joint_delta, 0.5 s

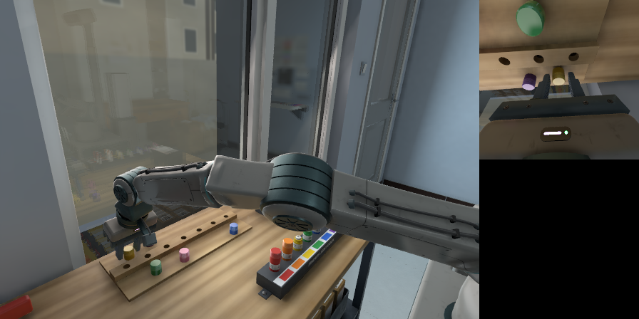R joints 48 71 -43 47 38 52 12, 371 -710 32, 0 -37 -93, 100 0 0, 36. Torso joints 465. Base. Camera 610 -119 485, -70 -63 -33, -67 74 2

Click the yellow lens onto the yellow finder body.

R501502500497500501501479 B500500500
